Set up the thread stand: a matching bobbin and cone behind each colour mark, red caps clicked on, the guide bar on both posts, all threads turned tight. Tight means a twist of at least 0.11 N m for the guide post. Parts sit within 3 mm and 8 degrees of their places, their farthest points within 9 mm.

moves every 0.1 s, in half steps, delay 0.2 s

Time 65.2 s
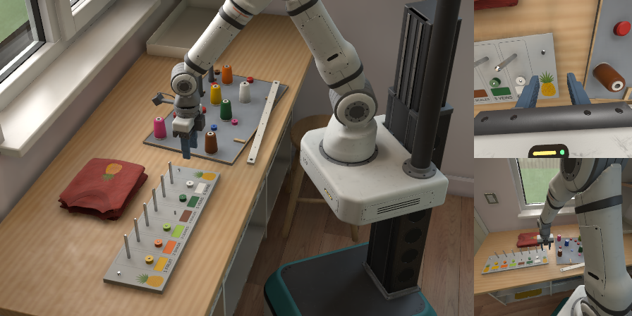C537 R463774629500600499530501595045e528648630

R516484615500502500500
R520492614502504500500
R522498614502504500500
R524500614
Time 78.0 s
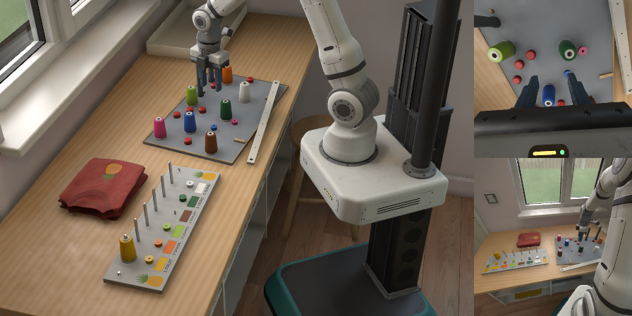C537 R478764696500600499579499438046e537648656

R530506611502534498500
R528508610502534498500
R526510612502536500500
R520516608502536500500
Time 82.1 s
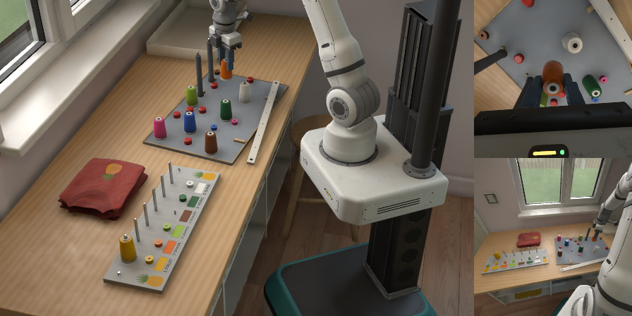C537 R486762715500600501564501423034e540649660

R454482390500474500500
R454484392498476500500
R456486392498476500500
R458490391498474500500
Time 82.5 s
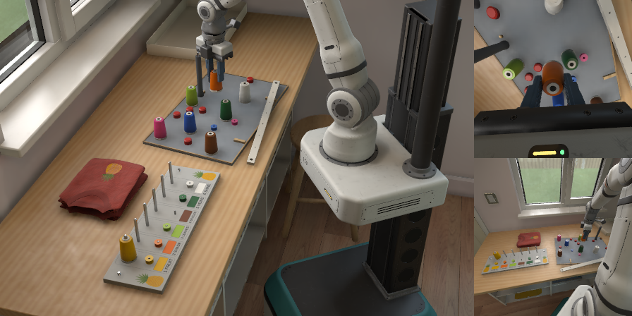C537 R477759692500600501576501436034e540645649

R460490389500474500500
R464494387500476500500
R466494387498476500500
R468496387498474502500
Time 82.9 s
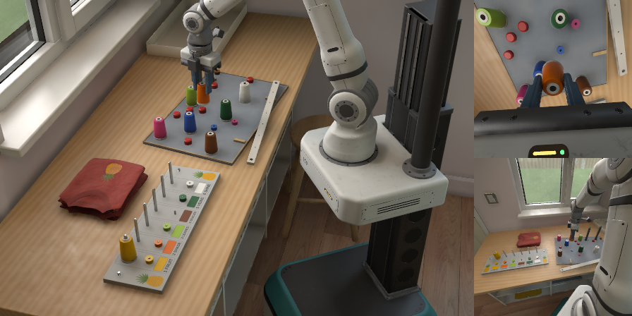C537 R469757669500600501587500450034e539644640

R468496387498474502500
R468498385498474500500
R468498385498474500500
R468496385500474500500
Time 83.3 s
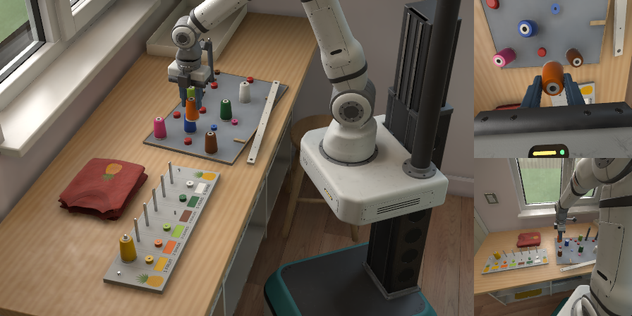C537 R462756646500600500594500467034e537644633

R470494386500476500500
R468494387498476500500
R464494387498474500500
R464492389498474500500
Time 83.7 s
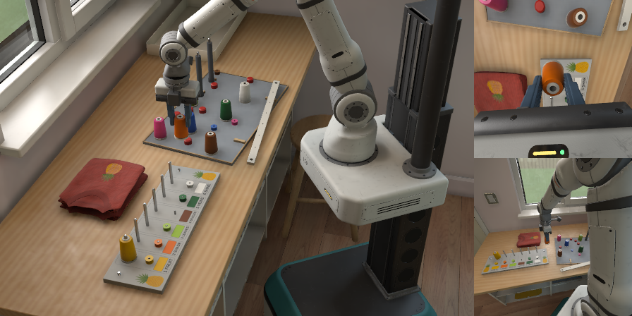C537 R456755622500600501599500485034e533646625

R464492387500476502500
R464494389498476502500
R464494389498474500500
R464496389498474500500
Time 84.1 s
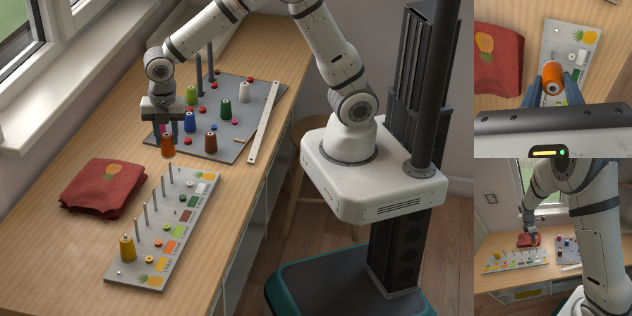C537 R449754599500600501600500503034e527650616

R464500387500474500500
R466504387500476500500
R468510389500476500500
R470516395498476502500
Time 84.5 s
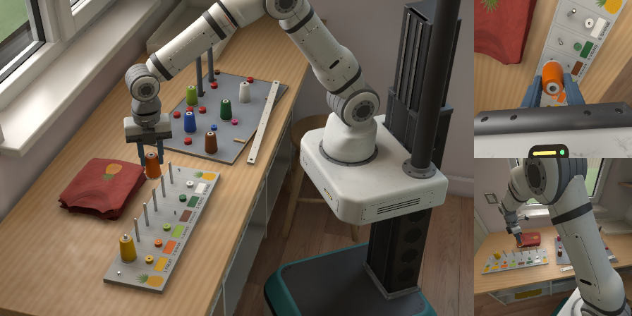C537 R441753576500600501598500521034e519657605

R475520406498478502500
R481524426498486500500
R488524449500494500500
R494514475
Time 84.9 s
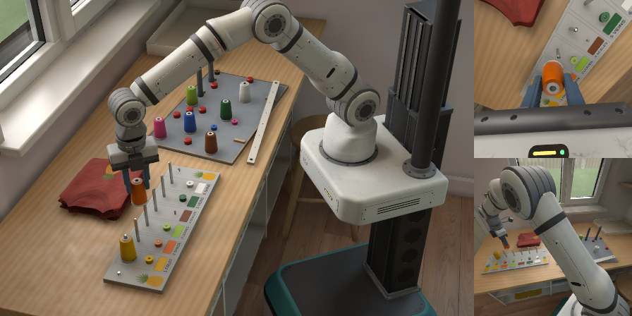C537 R436757555500600500593500537034e512666595

R499504492
hold
hold
R500506502
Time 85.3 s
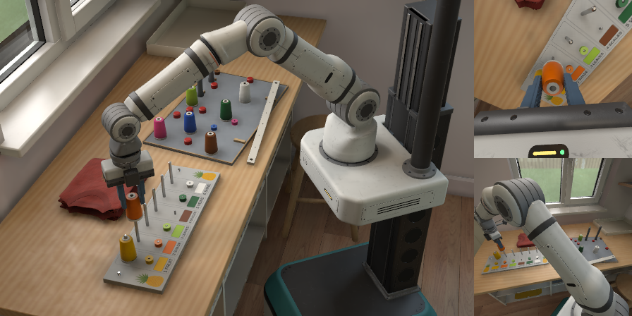C537 R434759550500600500593500538034e510668592

R498514502
R498520502
R500524502
R502540502
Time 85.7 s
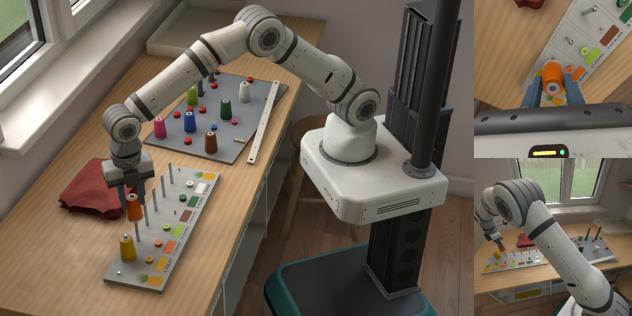C537 R434762550500600500593500538034e510669592

R500560500
R500570500
R500564500
R502548500
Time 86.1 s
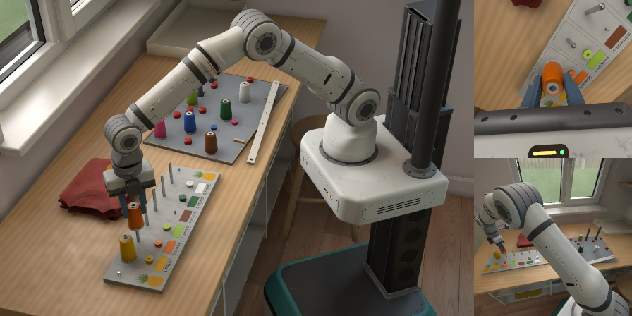C537 R434771550500600500593500538034e507673591

R500532500
hold
R500504500
hold
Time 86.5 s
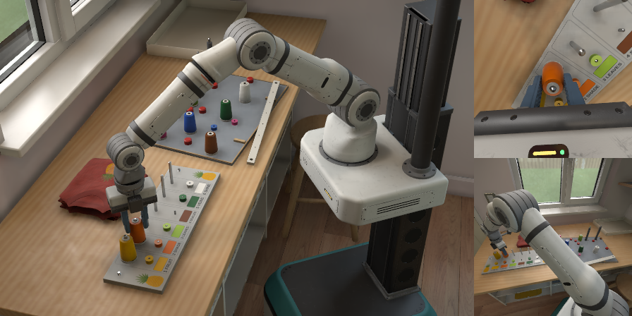C537 R434781550500600500593500538034e505676590

hold
R500500500500498500512
hold
hold
hold
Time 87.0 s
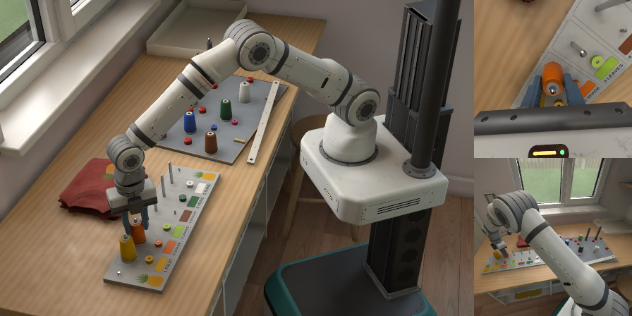C537 R434781550500600500592500539035e505676589

hold
hold
R500484502
R500458504500496500500
R499434520498488500500
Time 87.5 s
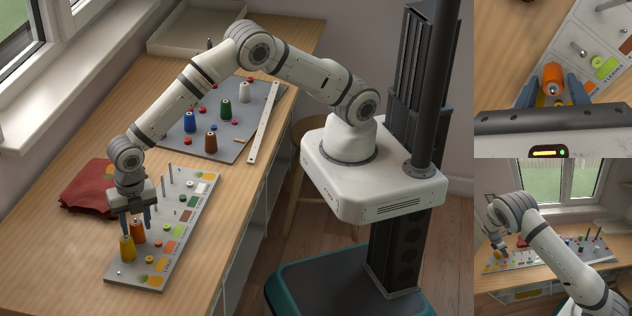C537 R434780550500600500592500539046e505675590

R499422544500478500500
R499430572500470500500
R505452593500468498500
R512478607500468498500
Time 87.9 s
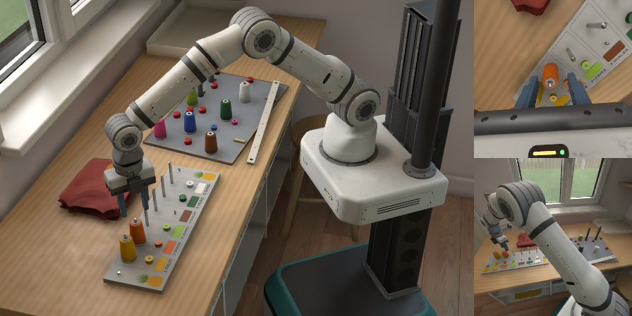C537 R434766559500600500586500551046e509667596

R518492614500468500500
R522500614500468500500
R524504614502470500500
R524508612502470500500
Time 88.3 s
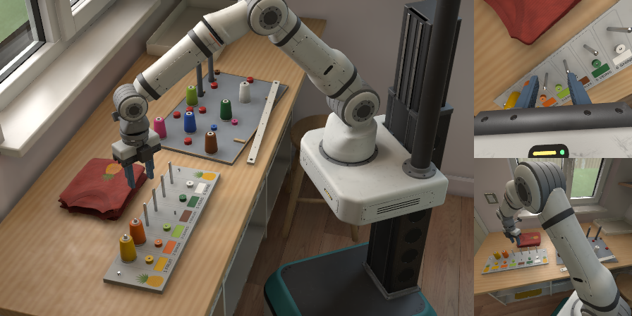C537 R437763581500600499572501570046e514659608

R522508612502468500500
R522506614500468498500
R520506614500470498500
R518504614502470500500
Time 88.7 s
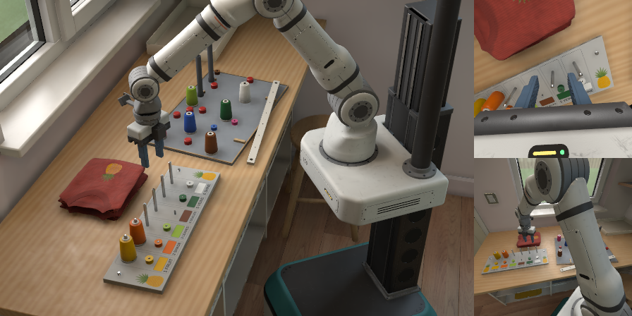C537 R442765605500600499555500584046e518655618

R518502614502468500500
R518502614502468500500
R516504613500468500500
R516504613502468500500
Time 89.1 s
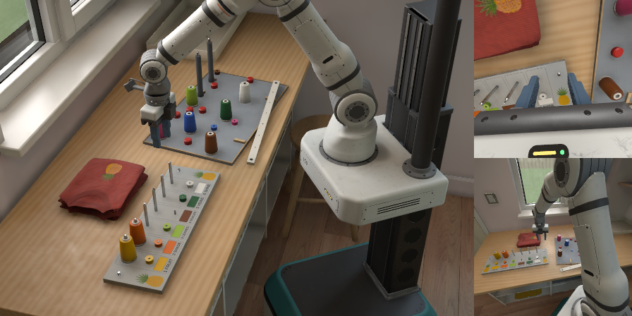C537 R445765628500600500535500594046e521652628

R516502615502470498500
R516502613502470498500
R518504614500468500500
R518504614500468500500
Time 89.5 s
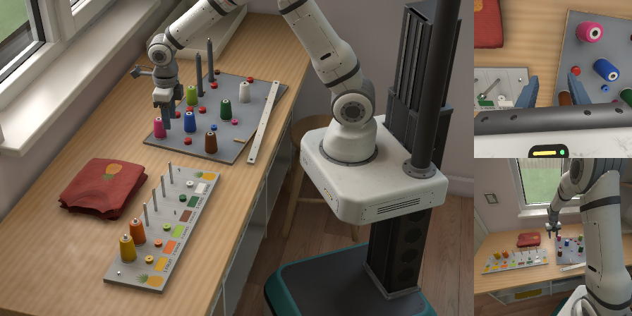C537 R449766652501600500513500599046e522652638

R518504614502468500500
R518506614502468500500
R518508614502470500500
R518508614502470498500
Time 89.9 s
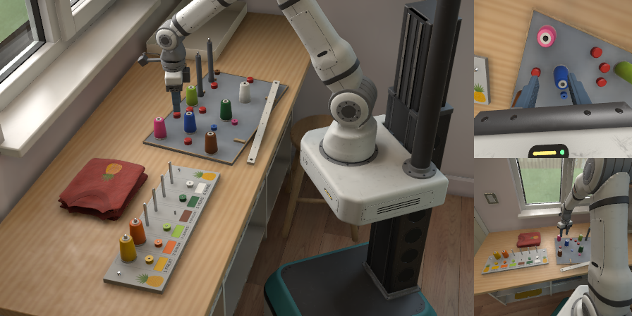C537 R452767675500600500490500600046e522654648

R518508614502468498500
R516512609500468500500
R516514603500472500500
R514518585502478500500
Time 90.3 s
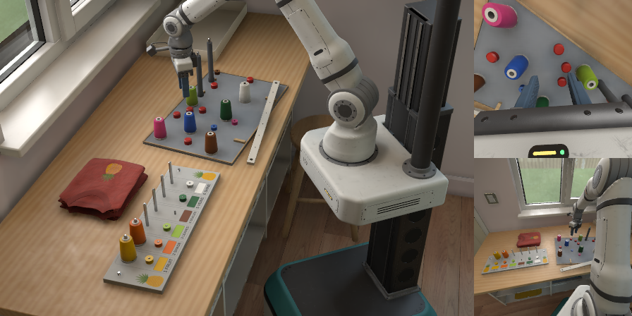C537 R456769699501600500468500595046e521658659

R511518563502488500500
R507514539
R503506516500498500500
R500500504
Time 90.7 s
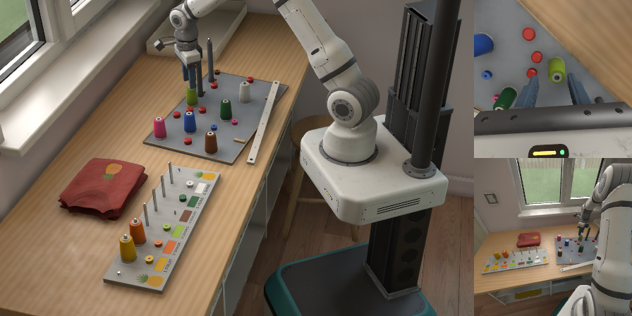C537 R458773713501600500459500591046e520662667

hold
hold
R500514498
R500530498502502500500
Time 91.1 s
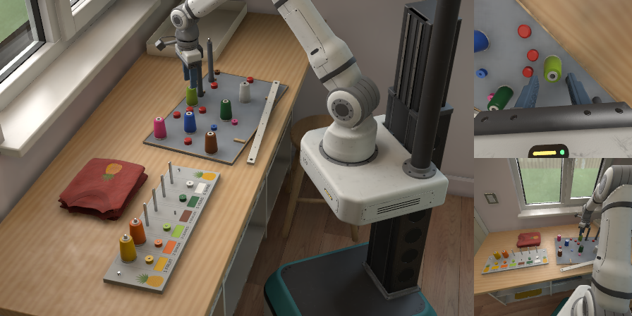C537 R458773713501600500458500591046e520663668

R502540498
R500538500500502502500
R500530500
R500522500
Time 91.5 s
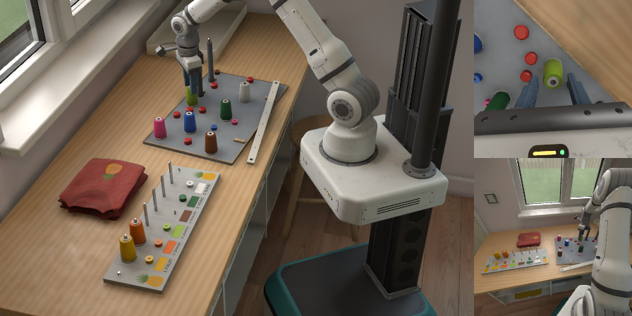C537 R458780713500600501459500591046e518665669

hold
R500504500
hold
R500500500500500500484
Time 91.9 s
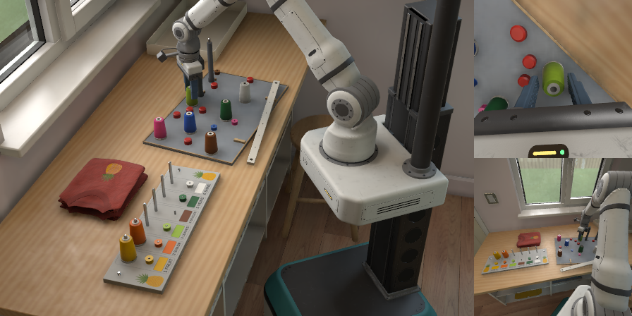C537 R458783713500600500459499591046e517666670

hold
hold
hold
hold
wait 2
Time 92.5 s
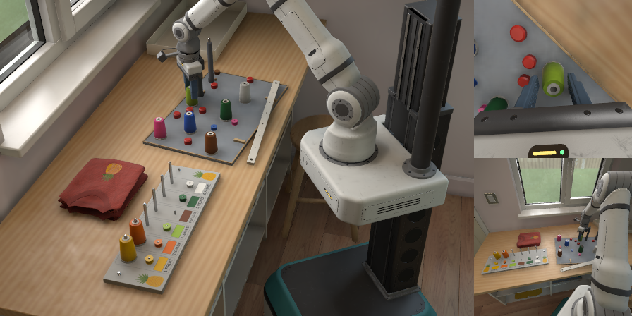C537 R458783713500600500459499591042e517666670

hold
hold
R500500500500500500493
R500500500500500500504
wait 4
R498470496
R493442485500502500500
R481426460
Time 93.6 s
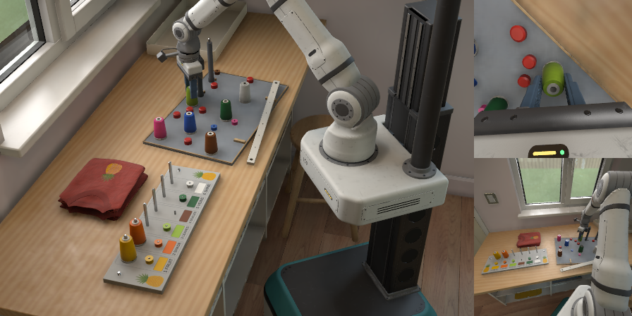C537 R458783713500600500459500591034e518665669

R471432436500504498500
R462446415498504498500
R461462403498504500500
R468472395500504500500
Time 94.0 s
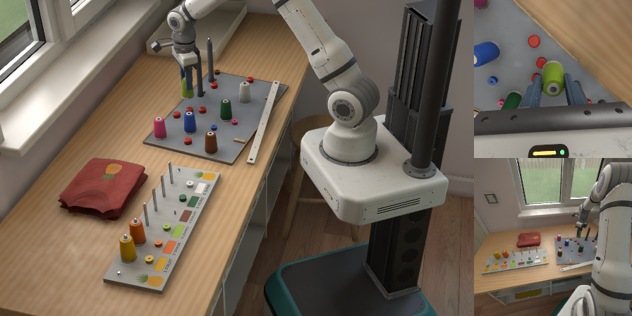C537 R454769703500600501461500592034e520659660

R474474394500504500500
R482474392498504500500
R488474391498504500500
R492478389500504500500
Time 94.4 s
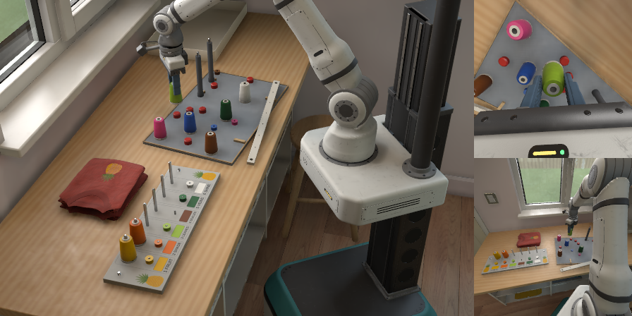C537 R447762682501600501464500593034e521655649

R494480389500504500500
R494486389498504500500
R492490389498504500500
R490494389
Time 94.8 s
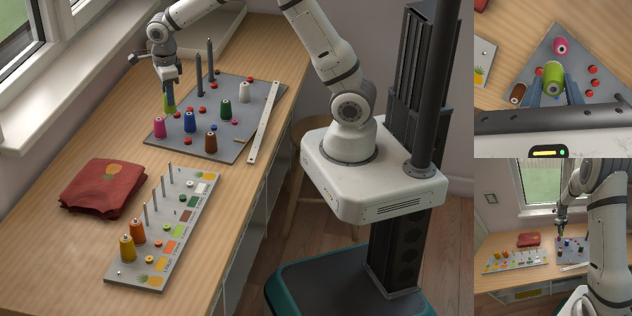C537 R446758659501600501467499594034e523652639

R490496389500504500500
R488496389
R488494389498504502500
R488494389498504502500
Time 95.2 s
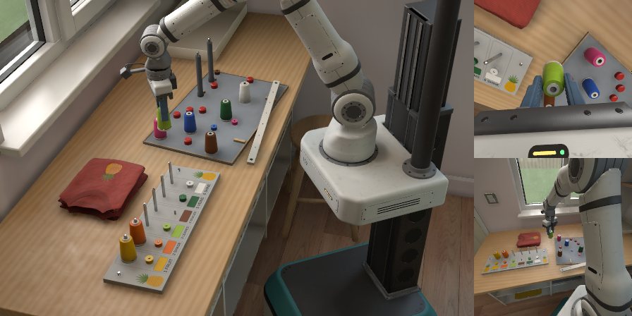C537 R444757636501600501470499595034e523651630

R490492389498504500500
R490490387500504500500
R490490387500504500500
R490492389498504500500
